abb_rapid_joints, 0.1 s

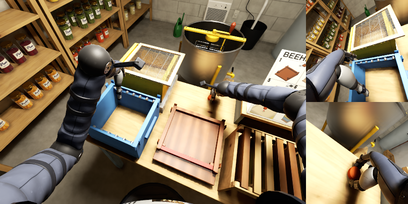R joints 68 38 -111 55 45 -33 82, 657 -385 26, 0 0 -100, 91 -42 0, 40, tips 15 19 125, 24 74 125, 6 74 125, -10 41 65, -22 39 59. L joints 35 9 -26 121 7 -115 30, 510 109 313, 0 0 -100, -100 0 0, 96, tips 15 12 123, 21 -106 124, 4 -106 125, -13 -107 122, -28 -104 102. Torso joints 723. Base. Camera 123 -3 725, 59 -2 -81, -4 -100 0
T_ROB_R: MoveAbsJ [67.6,37.9,-111.1,54.9,45.2,-32.9,82.0], vmax, fine, tool0;
T_ROB_R: g_MoveTo 40.1;
T_ROB_R: Set_thumb [14.9,19.0,124.8];
T_ROB_R: Set_index [23.5,74.2,125.2];
T_ROB_R: Set_middle [6.5,74.0,125.5];
T_ROB_R: Set_ring [-10.0,40.6,65.4];
T_ROB_R: Set_little [-21.6,39.4,59.4];
T_ROB_L: MoveAbsJ [35.0,8.5,-26.2,120.9,7.5,-115.2,29.8], vmax, fine, tool0;
T_ROB_L: g_MoveTo 96.0;
T_ROB_L: Set_thumb [15.1,12.0,123.1];
T_ROB_L: Set_index [21.1,-105.7,124.2];
T_ROB_L: Set_middle [4.0,-106.2,125.3];
T_ROB_L: Set_ring [-12.5,-106.9,121.5];
T_ROB_L: Set_little [-28.1,-104.4,102.2];
Set_torso [723.1];
Set_base [0.0,0.0,0.0];

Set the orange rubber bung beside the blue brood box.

T_ROB_R: MoveAbsJ [67.5,37.8,-111.0,54.8,45.2,-32.8,82.0], vmax, fine, tool0;
T_ROB_R: g_MoveTo 22.4;
T_ROB_R: Set_thumb [14.9,20.4,124.8];
T_ROB_R: Set_index [23.5,68.7,125.2];
T_ROB_R: Set_middle [6.5,68.3,125.5];
T_ROB_R: Set_ring [-10.0,40.7,65.4];
T_ROB_R: Set_little [-21.4,39.5,59.3];
Set_base [0.1,0.0,0.0];
